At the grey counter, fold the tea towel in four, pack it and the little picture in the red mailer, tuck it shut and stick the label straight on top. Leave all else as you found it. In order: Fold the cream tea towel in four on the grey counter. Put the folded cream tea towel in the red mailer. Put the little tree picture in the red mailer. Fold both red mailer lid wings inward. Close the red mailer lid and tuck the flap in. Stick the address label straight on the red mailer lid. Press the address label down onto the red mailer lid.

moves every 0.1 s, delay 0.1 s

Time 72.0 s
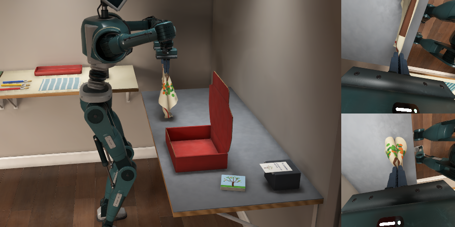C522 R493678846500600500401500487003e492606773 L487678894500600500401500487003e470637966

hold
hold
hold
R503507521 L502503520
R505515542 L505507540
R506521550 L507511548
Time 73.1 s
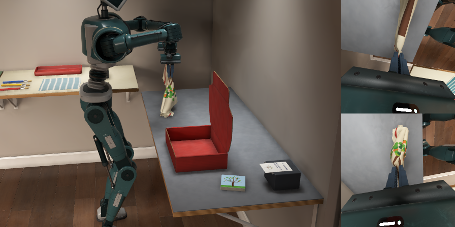C522 R499694876499600500401499487011e501615803 L493687923499600500401499487003e450639983

L500499499
hold
hold
R501497498 L503501503500501499500
R505482488 L514505515501504498500
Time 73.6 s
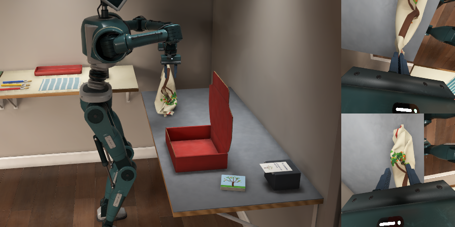C522 R499694877500600500401500487042e501616805 L494687923500600500401500487003e449639984

R509473479500498500500 L526510529501507498500
R511498479500490500500 L531513535501508497500
R510530483500482500500 L531514536501508497500
R509545485499478500500 L532517533501508497500e500501500
R509545485500478500500 L532522528501508497500e505502497
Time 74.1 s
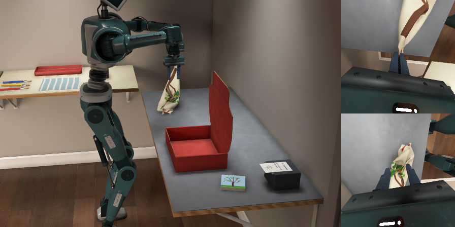C522 R504699866500600500407500464042e501619796 L511694941505600501400505502003e447641985

R509544484500478500500 L532528522501508496500
R509542485500479499500 L530534516501508496500
R505526491500487500500 L529538513502508496500
R502508497500496500500 L528539510502508496500
L528539508502508496500
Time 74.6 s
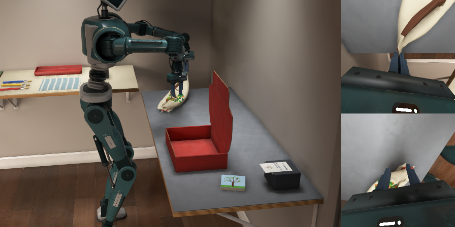C522 R508716860500600499421499439042e502629793 L526711949511599501402511515003e451645981

L528540508502508497500
L528540508501508497500
L526537508501508496500
L516522505501505497500
hold
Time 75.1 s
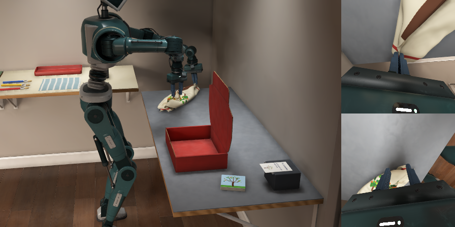C522 R508716860500600499421500439042e502629793 L541731954516599502406515530003e461655970

hold
L500500499
hold
hold
L501500499
L501500498
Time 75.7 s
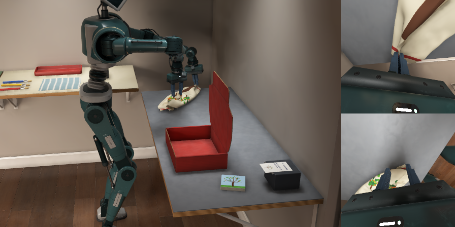C522 R508716860500600499420500439042e502629793 L541732954517598502406516530003e461656969

hold
L500500500
hold
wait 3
R485508505501489500500e501502508 L500512500
R470517509501479500500e502506514 L499522500500500500539
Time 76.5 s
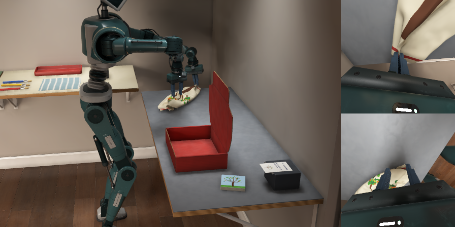C522 R507716861500600500422500438042e502629793 L542732954518598502406516530003e461656969

R465521511500476500500 L499517500
R465522511500475500500 L500502500
R467523510501475500500 L501478499
R471526509501477500500 L499459500500499501500
R480532506500482500500 L489457498496495503500e491479518
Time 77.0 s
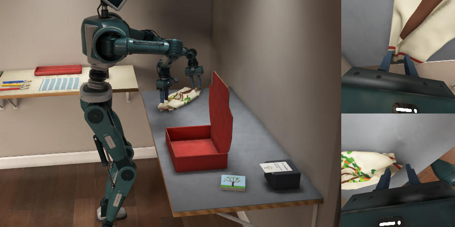C522 R487730867500600500463500407042e502637804 L541728953517599502406516530041e461655970

R489536503500488500500 L478465495492492505500e486482520
R496529502 L474469494490490507500
R499519500500499500500 L473468494490489507500
R500509500 L473467494490489508500
R500503499500500500460 L474470494491490508500
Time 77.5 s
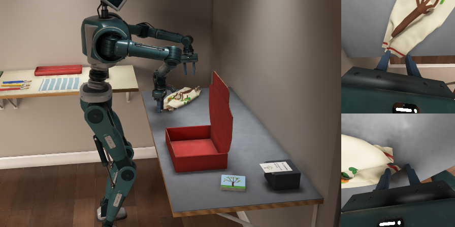C522 R485743868500600500473500404042e501645809 L527710951506599488401507510042e452647980

R500503499500500500460 L485483496494494505500
R500503499499500501460 L495495499
hold
hold
R499503497499501500500
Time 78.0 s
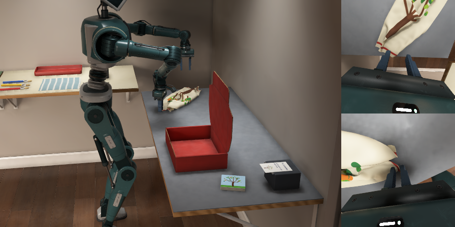C522 R485743869500600500474500404006e501645809 L523705950503598483400503504042e450646982

hold
hold
hold
hold
hold
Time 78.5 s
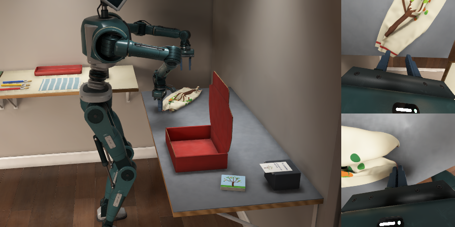C522 R485743868500600500473500404003e501645809 L523705950502598483400503504042e450646982

hold
hold
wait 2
R500487498
R500471498
R501463500
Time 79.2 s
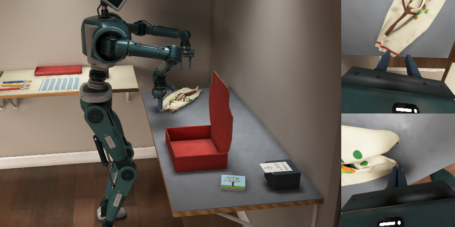C522 R485739868500600500473500404003e501644808 L523705950502598483400503504042e450646982

R501462500e503472494
R501462500e502472494
R500463499500501500500e501475493 Le500501500
R500463499500509499500
R501463498501518498500 L498499498499500500508
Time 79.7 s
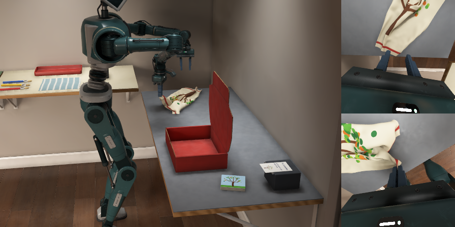C522 R485715868501600500467501405003e502626803 L523705950502598483400503504042e450646982

R501464497502527496500 L486493486493498499500
R502464496502533496500 L474487474486496499500e473496515
R501463496503535496500 L468484470483496499500e469495516
R501464495504535496500 L467484469483497499500e468497514
R502464494505535496500 L467484469483497499500e466496513
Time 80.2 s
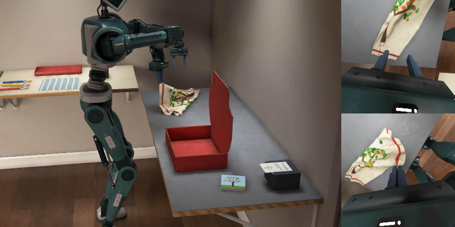C522 R485695866510599503420510441003e500614796 L509699937505592461400505498050e437645988

R501464494506535496500 L467483469482496499500e468493511
R501464494506535496500 L467483469482497499500
R502464494507535497500e490475488 L467483469482497500500
R502464493508535497500 L467483469482497500500
R501464492509534497500 L467482469482497500500
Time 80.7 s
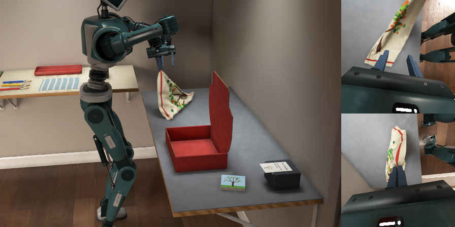C522 R486676863520598506402520499003e496604791 L493691922509576436400504491050e423641993

R501464492509534498500 L466482469482498500500
R502464493510534498500 L469483472484498500500
R502464493511534498500e483478485 L481490484490499501500
R501464492511534498500 L494497495
R501464493512533498500
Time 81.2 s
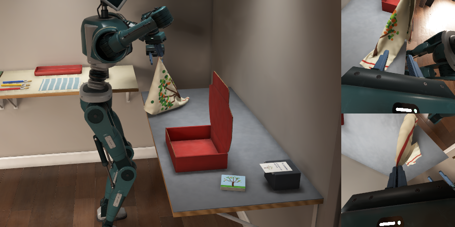C522 R486654858531594510428517567003e486589780 L478683910511558419401500487050e410636995

R502464493513533499500
R502463493514533499500
R502463493515532499500e478483486
R502464492515532499500
R501464492516532499500
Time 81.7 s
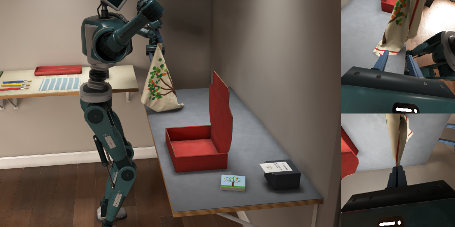C522 R487633854541590513482494598003e475581772 L478683910510558419401500487050e410636995

R501463493516532500500
R502463493517531500500
R502464493518531500500
R501463492519530500500
R501463493519530500500e477490491
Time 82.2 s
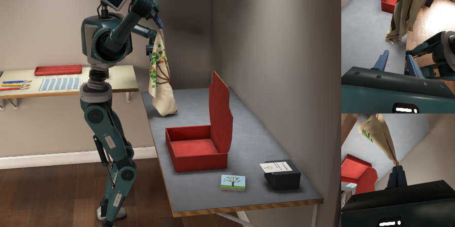C522 R487614850550585516534464587003e467576767 L478683910510558419401500487050e410636995

R501466493518528501500e479490494
R501479496511517500500
R501493499504505500500
hold
R500500500500500500500
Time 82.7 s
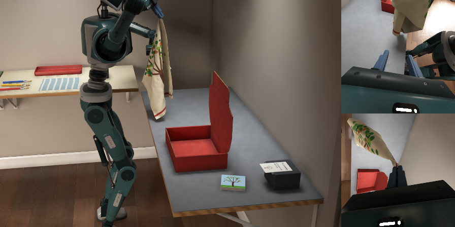C522 R487603847554582517558448562003e459573764 L478683910510558419401500487050e410636995

hold
hold
hold
hold
L499500500
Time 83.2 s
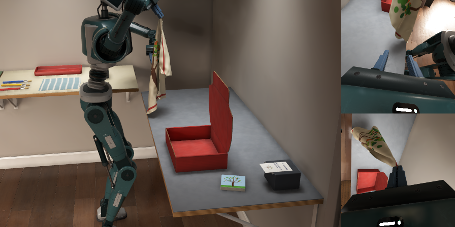C522 R487603847555582517558448562003e459573764 L478683910510558419401500487050e410636995

hold
hold
hold
hold
hold
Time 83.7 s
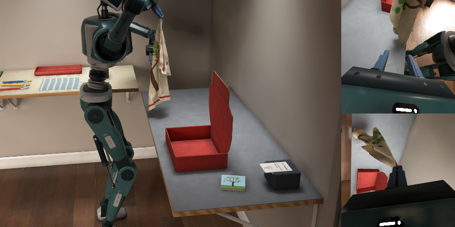C522 R487603847555582517558448562003e459573764 L478683910510558419401500487050e410636995

hold
hold
hold
hold
hold
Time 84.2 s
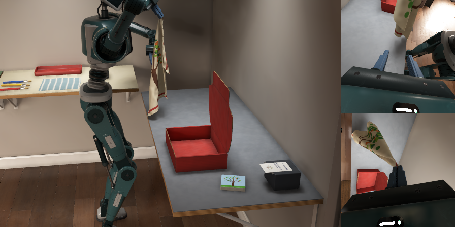C522 R487603847555582517558448562003e459573764 L478683910510558419401500487050e410636995

hold
hold
hold
hold
hold
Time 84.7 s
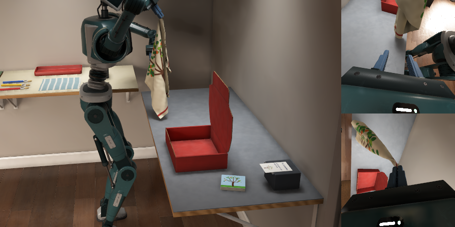C522 R487603847555582517558448562003e459573764 L478683910510558419401500487050e410636995

hold
hold
hold
hold
hold
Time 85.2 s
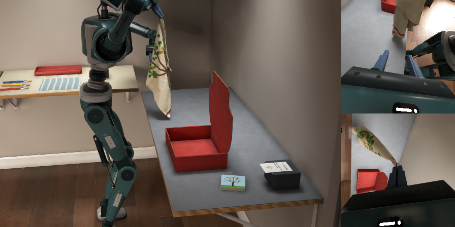C522 R487603847555582517558448562003e459573764 L478683910510558419401500487050e410636995

hold
hold
hold
hold
hold
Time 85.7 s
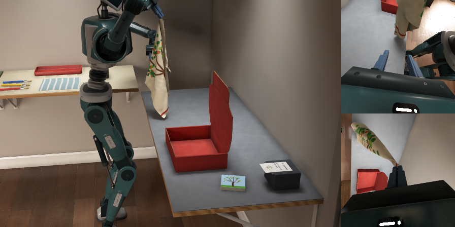C522 R487603847555582517558448562003e459573764 L478683910510558419401500487050e410636995

hold
hold
hold
hold
hold
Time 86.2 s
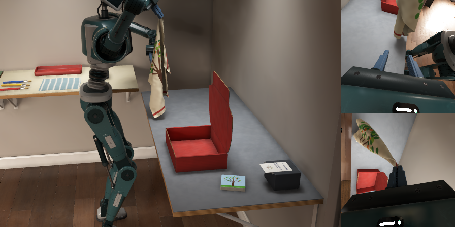C522 R487603847555582517558448562003e459573764 L478683910510558419401500487050e410636995

hold
hold
hold
hold
hold
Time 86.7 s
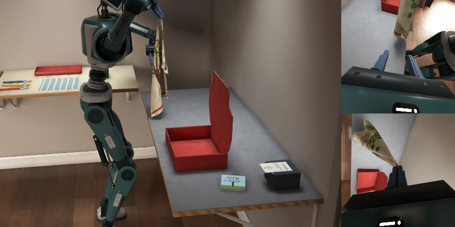C522 R487603847555582517558448562003e459573764 L478683910510558419401500487050e410636995

hold
hold
hold
hold
hold
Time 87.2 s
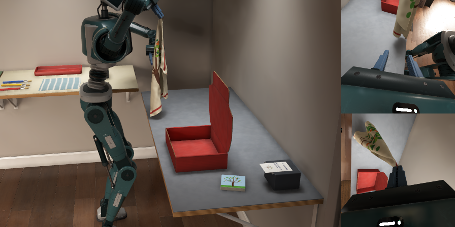C522 R487603847555582517558448562003e459573764 L478683910510558419401500487050e410636995

hold
hold
hold
hold
hold
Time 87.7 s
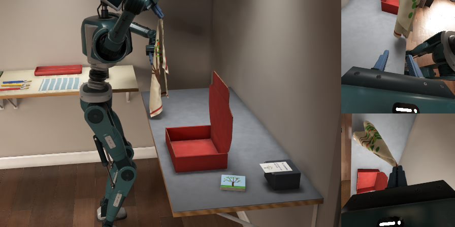C522 R487603847555582517558448562003e459573764 L478683910510558419401500487050e410636995

hold
hold
hold
hold
hold
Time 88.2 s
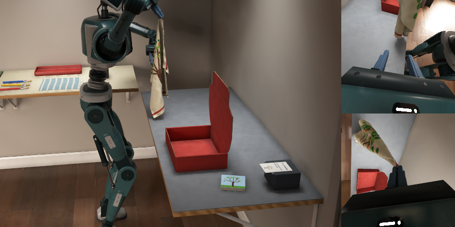C522 R487603847555582517558448562003e459573764 L478683910510558419401500487050e410636995

hold
hold
hold
hold
hold
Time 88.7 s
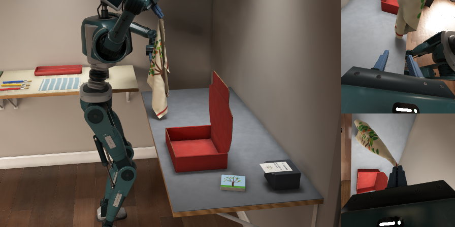C522 R487603847555582517558448562003e459573764 L478683910510558419401500487050e410636995

hold
hold
hold
hold
hold
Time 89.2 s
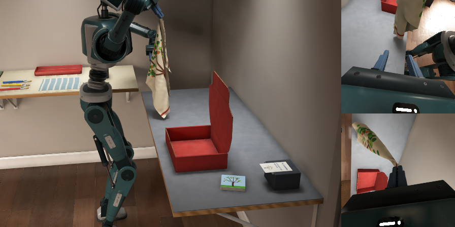C522 R487603847555582517558448562003e459573764 L478683910510558419401500487050e410636995

hold
hold
hold
hold
hold
